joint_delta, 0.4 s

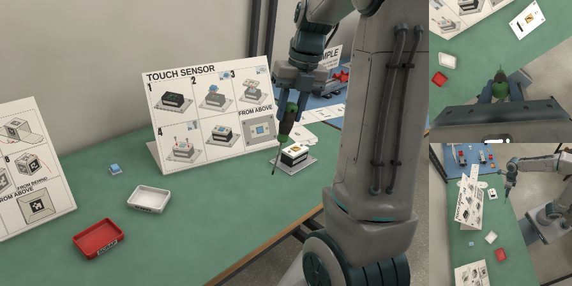R joints 34 5 -20 112 9 66 -12, 317 -298 259, 7 10 -99, -71 -69 -12, 31. Torso joints 460. Base. Camera 29 374 636, 50 -67 -54, -79 -61 2

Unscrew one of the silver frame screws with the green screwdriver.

R488579442407519521946495 B500500500
